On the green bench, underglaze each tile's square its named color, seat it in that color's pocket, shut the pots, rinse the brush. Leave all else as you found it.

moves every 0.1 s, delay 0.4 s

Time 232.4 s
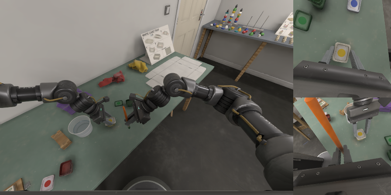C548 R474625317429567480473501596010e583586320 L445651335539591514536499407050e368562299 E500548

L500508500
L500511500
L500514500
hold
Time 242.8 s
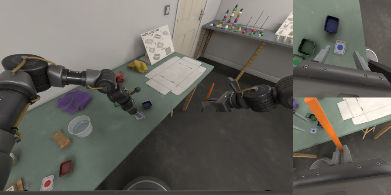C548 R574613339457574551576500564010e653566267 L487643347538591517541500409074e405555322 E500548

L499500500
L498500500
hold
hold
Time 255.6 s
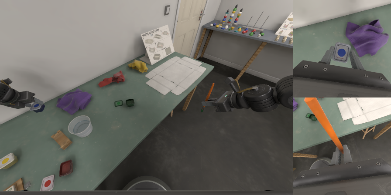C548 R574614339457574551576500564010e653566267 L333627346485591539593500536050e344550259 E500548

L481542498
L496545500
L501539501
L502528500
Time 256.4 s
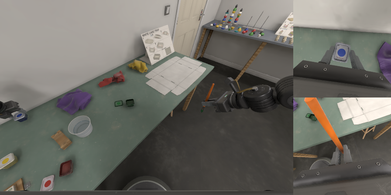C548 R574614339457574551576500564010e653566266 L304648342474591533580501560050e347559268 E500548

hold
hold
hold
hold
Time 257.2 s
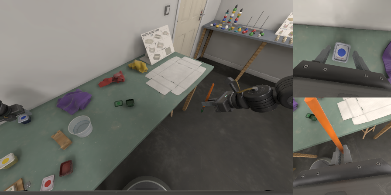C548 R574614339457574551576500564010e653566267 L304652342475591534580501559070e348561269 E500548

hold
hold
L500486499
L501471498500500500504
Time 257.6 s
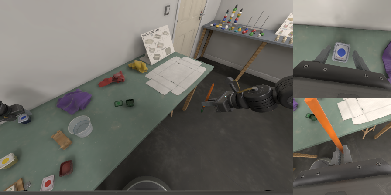C548 R574614339457574551576500564010e653566267 L305651342475591534580501559070e348561269 E500548

L501456498
L505452500500501500500e494479487
L523458506500508500500e496481487
L543471512500517500500e496488488
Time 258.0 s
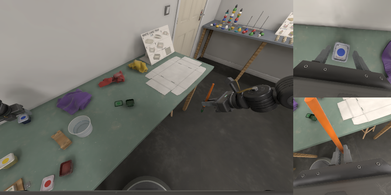C548 R574614339457574551576500564010e653566266 L305648342474591534580501559070e347558266 E500548

L558484517500523499500e498493493
L564494518500526499500
L568500518500527499500
L569502518500527499500
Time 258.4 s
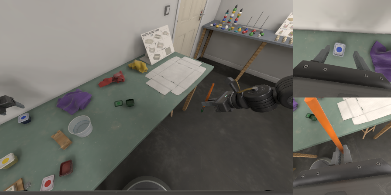C548 R574613339457574551576500564010e653566267 L311631343477590536585501553074e345551261 E500548

L570503519500527499500
L569504518499527499500
L569504517500527500500e510496524
L568505517500527500500e513495529
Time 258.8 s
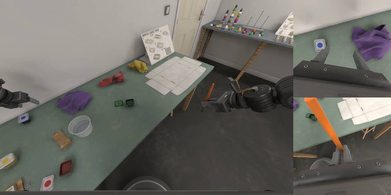C548 R574614339457574551576500564010e653566267 L337628350491590542598500520074e345550262 E500548

L568506516500527499500e515497531
L568507516500527499500e519499535
L567508516500527499500
L568509516500527499500
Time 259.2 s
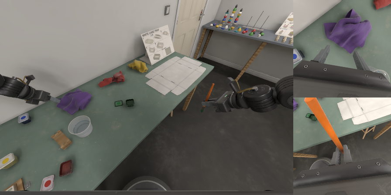C548 R574614339457574551576500564010e653566267 L364630357507591542598501483074e349549272 E500548

L567510516500527500500
L566510515500526500500
L565511515500526500500
L566512514500526499500e542504540
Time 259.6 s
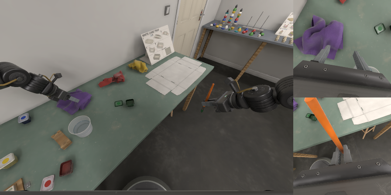C548 R574614339457574551576500564010e653566267 L392633364522591536585500447074e357549287 E500548

L566513514500526499500e546504540
L563513514500526500500e550505539
L554512512500522500500e547506532
L543508509500517500500
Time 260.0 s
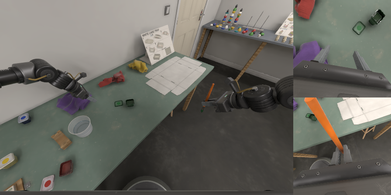C548 R574614339457574551576500564010e653566267 L419637370534591525560500420074e372551303 E500548

L523504505501509500500
L508501502501504500500
hold
hold
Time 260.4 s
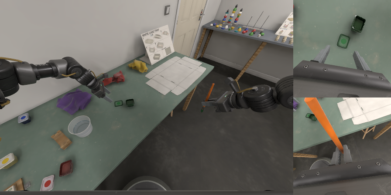C548 R574613339457574551576500564010e653566266 L443642375540591512530499405074e390552316 E500548

hold
hold
hold
hold
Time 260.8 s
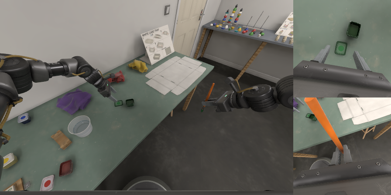C548 R574613339457574551576500564010e653565267 L447643377541591510524500403074e393553318 E500548

hold
hold
L503514500
L505528500500499500500
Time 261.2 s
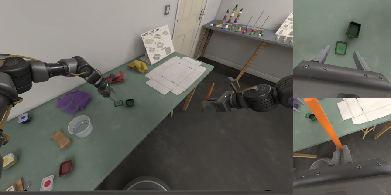C548 R574613339457574551576500564010e653565267 L447643376541591510524500403074e393553317 E500548

L506534500
L505529501
L505523500
L504518500
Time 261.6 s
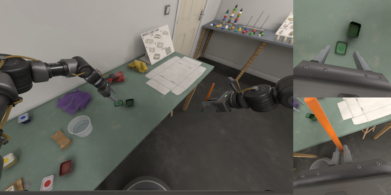C548 R574613339457574551576500564010e653565267 L447646377541591510524500403074e394556318 E500548

L502511500
hold
hold
L500500500500500499460
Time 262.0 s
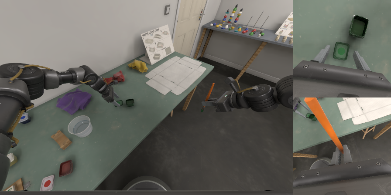C548 R574613339457574551576500564010e653565267 L450657377541591510525500403074e398563319 E500548

L500500500500500499460
L500500500500500500460
L500499500500500500460
L500499500500500500460
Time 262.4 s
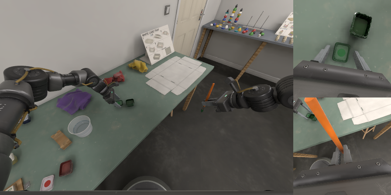C548 R574613339457574551576500564010e653565267 L450659377541591511525500403074e398564319 E500548

L500500500500500500490
L500500500500500500490
L500500500500500500490
hold
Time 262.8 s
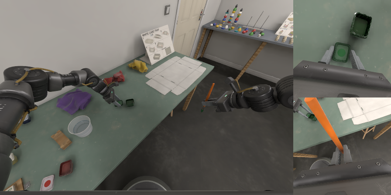C548 R574613339457574551576500564010e653565267 L450659377541590510525500403050e398564319 E500548

hold
hold
hold
L500488500
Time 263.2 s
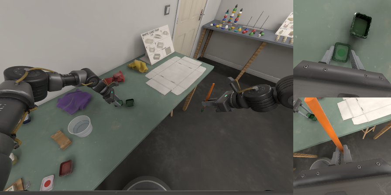C548 R574613339457574551576500564010e653565267 L450659377541590510525500403050e398564319 E500548

L500475499
L502467495500501500500
L506467490500503500500
L510472484500505500500
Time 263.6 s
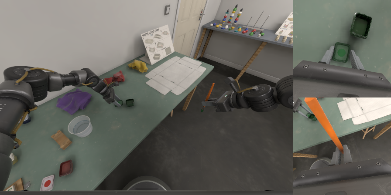C548 R574613339457574551576500564010e653565267 L450659377541590510525500403050e398563319 E500548

L512478480499507500500
L508489485
L504496494
L501500499
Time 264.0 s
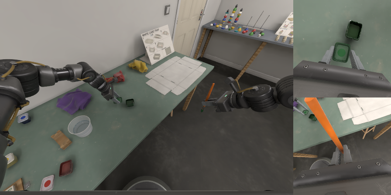C548 R574613339457574551576500564010e653565267 L451646374542590510523500403050e394554318 E500548

hold
hold
hold
L512502504498500501500
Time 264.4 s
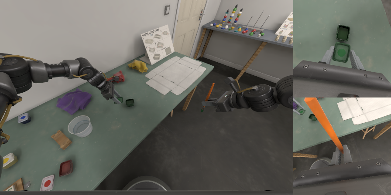C548 R574613339457574551576500564010e653565267 L454642370542591507518499402050e393552317 E500548

L523504508496499503500
L533506511494499505500
L534507512493499505500
L532507510494499504500
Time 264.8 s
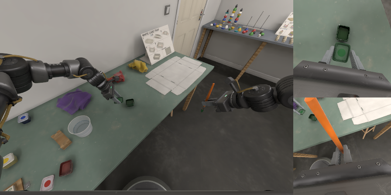C548 R574613339457574551576500564010e653565267 L454642370542591507518499402050e394552318 E500548

L526507508495498503500
L514509504497499502500
L504510500
L498509497
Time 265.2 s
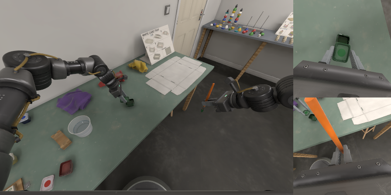C548 R574613339457574551576500564010e653565267 L467645374537593499519491402050e414554325 E500548

L497505497
L498502497
L498501497501500500500
L499502497503500499500
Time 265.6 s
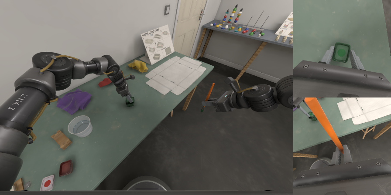C548 R574613339457574551576500564010e653565267 L472648375534594496520488403050e421557326 E500548

L499502499505500497500
L499502500506500496500
L499502500506499496500
L500502499506499496500
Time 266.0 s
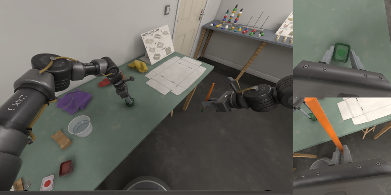C548 R574613339457574551576500564010e653565267 L471650374534594497520489403050e418557326 E500548

L500502499506500496500
hold
hold
hold
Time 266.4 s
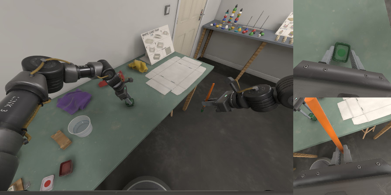C548 R574613339457574551576500564010e653565267 L471651374539592505521496402050e411559324 E500548

hold
hold
hold
hold
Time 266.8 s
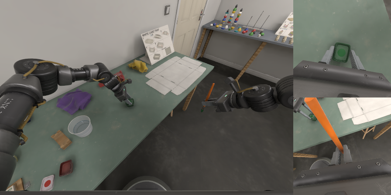C548 R574613339457574551576500564010e653565267 L471651374542590508520500402050e408560323 E500548

L500504500
L500507500
L500510500
L500513500
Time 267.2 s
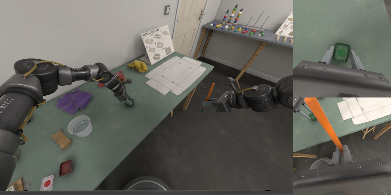C548 R574613339457574551576500564010e653565267 L471651374542591508520500402050e408560323 E500548

hold
hold
hold
hold
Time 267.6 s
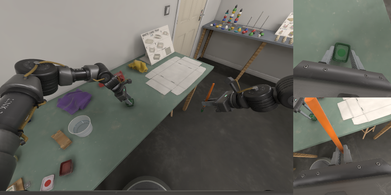C548 R574613340457574552576500564010e653566268 L471651375542590509520500402050e408561324 E500548

L500510500
hold
hold
L500507500
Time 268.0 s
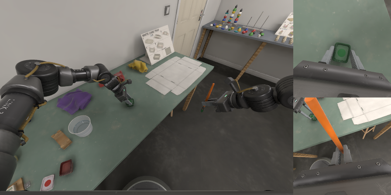C548 R574613340457574552576500564010e653566267 L471652375542590509520500402050e408561324 E500548

L500502500500500500510
L500500500
hold
hold
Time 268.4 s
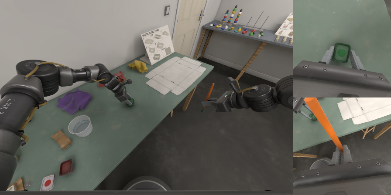C548 R574613340457574552576500564010e653566267 L471652375542590509520500402050e408561324 E500548

hold
L500498500
L500498500500500501460
L500498500500500500460
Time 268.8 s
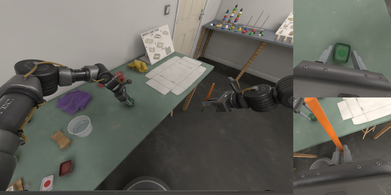C548 R574613339457574551576500564010e653565266 L471652374542590509520500402060e408561323 E500548

L500499500500500500460
L500499500500500500490
L500499500500500500490
L499496500500500500490
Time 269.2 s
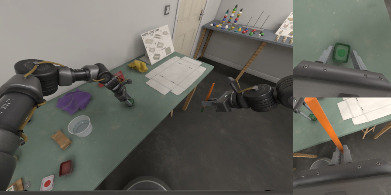C548 R574613339457574551576500564010e653565267 L472651374542591509520500402051e408560323 E500548

L497491499
L493489498
L488492497
L488496498
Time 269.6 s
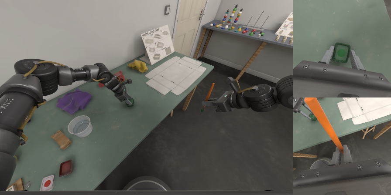C548 R574613339457574551576500564010e653565267 L471651374542590509520500402050e408560323 E500548

hold
hold
hold
hold
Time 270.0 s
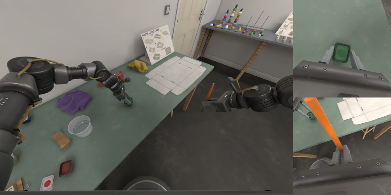C548 R574613339457574551576500564010e653565267 L468647373542590509520500402050e404557322 E500548

hold
hold
hold
hold
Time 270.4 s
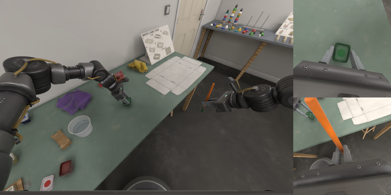C548 R574613339457574551576500564010e653565267 L467647373542591509520500402050e403557322 E500548

hold
hold
hold
hold
